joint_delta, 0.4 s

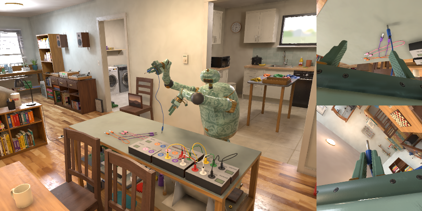R joints 123 21 -52 82 77 -81 3, 672 -63 541, 89 43 -17, -38 47 -80, 13. L joints 124 10 -92 112 101 -97 115, 499 -61 170, 54 -19 -82, 35 94 1, 93. Torso joints 187. Base. Camera 1171 1600 758, -31 -91 -28, -94 33 -3

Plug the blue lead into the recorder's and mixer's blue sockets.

R503499501496502500498488 L499500500499501500499500 B500500500
